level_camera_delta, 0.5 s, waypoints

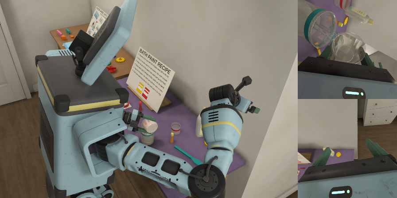R 374 641 812, 61 58 54, 67 -1 -75, 110. L 18 980 1042, 95 29 -11, 30 -94 16, 71. Base. Camera 1127, 0 61 79, 100 0 0

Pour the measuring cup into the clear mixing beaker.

R500500500 L493498511469500483499 B500500500
